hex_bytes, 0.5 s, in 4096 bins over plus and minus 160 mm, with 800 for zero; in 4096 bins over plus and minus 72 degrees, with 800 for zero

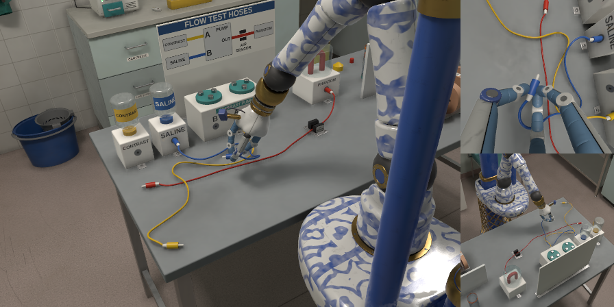R -27 635 923, -46 89 8, 19 1 98, 5, tips 0 -22 145, 7 1 148, -2 2 145. Base. Camera 720, -4 57 82, 100 6 0

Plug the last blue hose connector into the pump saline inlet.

7CBAF188860A79AC05B7D800800800800800800800800800800800800
